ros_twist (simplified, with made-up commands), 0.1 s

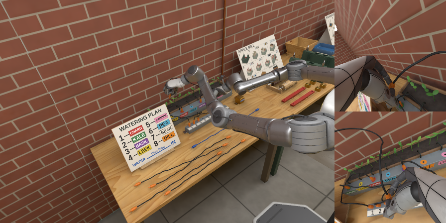R 769 68 164, -4 83 -55, 87 -24 -43, 1, tips 18 38 122, 21 63 124, 7 49 68, -11 47 60. L 889 278 270, 31 16 -94, -47 -83 -30, 2, tips 17 -37 123, 19 -61 124, 7 -49 68, -11 -47 60. Base. Camera -110 857 1003, 70 -38 -60, -55 -83 -12

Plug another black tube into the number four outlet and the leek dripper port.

right_twist: {linear: {x: 0.020, y: 0.054, z: -0.094}, angular: {x: 0.16, y: -0.06, z: -0.03}}
right_gripper: {position: 0.000}
right_thumb: {thumb_x: 0.000, thumb_y: 0.000, thumb_z: 0.000}
right_index: {index_x: 0.000, index_y: 0.000, index_z: 0.000}
right_middle: {middle_x: 0.000, middle_y: 0.000, middle_z: 0.000}
right_ring: {ring_x: 0.000, ring_y: 0.000, ring_z: 0.000}
left_twist: {linear: {x: 0.010, y: -0.007, z: -0.216}, angular: {x: -0.34, y: -0.35, z: 0.46}}
left_gripper: {position: 0.000}
left_thumb: {thumb_x: 0.000, thumb_y: 0.000, thumb_z: 0.000}
left_index: {index_x: 0.000, index_y: 0.000, index_z: 0.000}
left_middle: {middle_x: 0.000, middle_y: 0.000, middle_z: 0.000}
left_ring: {ring_x: 0.000, ring_y: 0.000, ring_z: 0.000}
cmd_vel: {linear: {x: 0.000, y: 0.000}, angular: {z: 0.00}}
